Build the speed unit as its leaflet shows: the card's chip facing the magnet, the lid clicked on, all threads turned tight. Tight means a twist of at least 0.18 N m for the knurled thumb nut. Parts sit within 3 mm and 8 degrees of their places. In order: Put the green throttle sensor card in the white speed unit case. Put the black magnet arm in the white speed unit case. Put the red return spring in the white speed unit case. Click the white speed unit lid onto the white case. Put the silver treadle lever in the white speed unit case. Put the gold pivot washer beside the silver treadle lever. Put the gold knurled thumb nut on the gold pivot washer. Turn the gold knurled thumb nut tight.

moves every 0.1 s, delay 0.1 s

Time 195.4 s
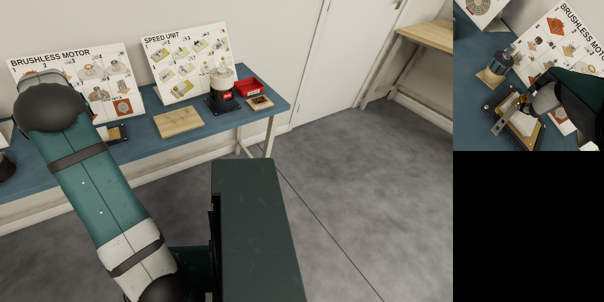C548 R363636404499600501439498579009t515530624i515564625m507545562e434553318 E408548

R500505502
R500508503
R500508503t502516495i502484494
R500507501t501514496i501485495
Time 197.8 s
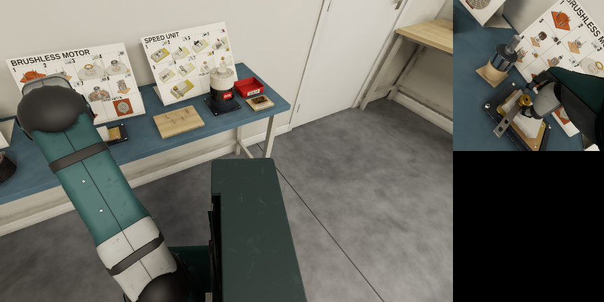C548 R362642405499600501439498579013t506527624i525567626m507545566e433555320 E408548

Rt505512499i497488497
Rt512516498i492484495
Rt515510499i493488496
hold
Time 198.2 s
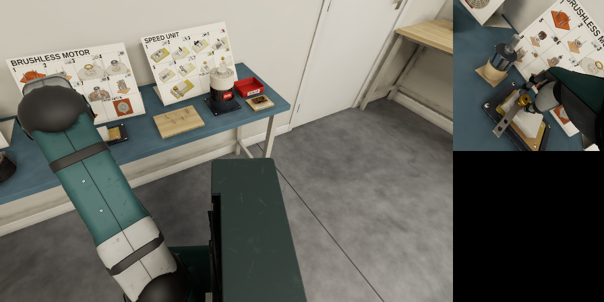C548 R363642405499600501439498579000t502536624i529558625m507545568e433555320 E408548

Rt514510498i494489496m500500501
Rt513512497i494488495
R500500499t513513496i494487495
Rt513514495i494486494
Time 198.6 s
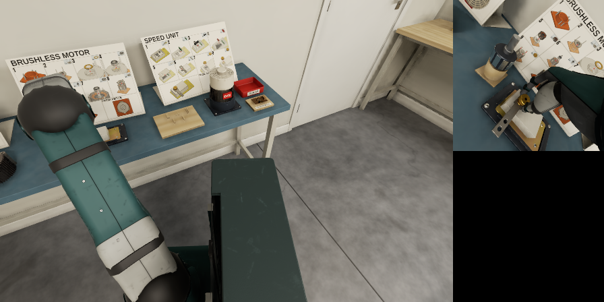C548 R362642406499600501439498579004t506533625i526560626m507545569e433555320 E408548

R500500499t513515494i494485494
Rt512517494i495485494
hold
Rt504500500i497500500
